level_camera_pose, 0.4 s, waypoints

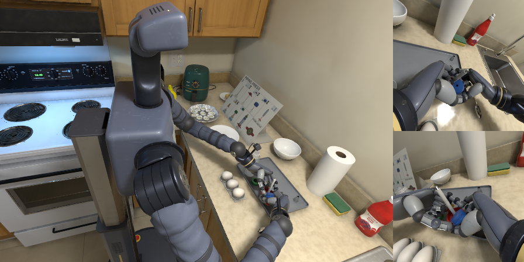R 386 759 564, -29 56 78, 94 0 35, 31, tips 15 15 124, 15 77 125, 6 45 63, -10 43 56, -22 42 51. L 377 719 551, 19 45 -87, -91 -24 -33, 32, tips 15 -15 125, 15 -79 125, 6 -43 75, -10 -40 67, -21 -39 60. Base. Camera 1719, 5 61 79, 100 -9 0
R596690391471556578594500535031t500500500i500500500m500500500r500500500l500500500 L594680388519545413409476467032t500500500i500500500m500500500r500500500l500500500 B500500500

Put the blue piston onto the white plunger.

R596690391471556578594500535015t500521496i502479496l501499501 L594683388520546413409475466019t500488500i500512500
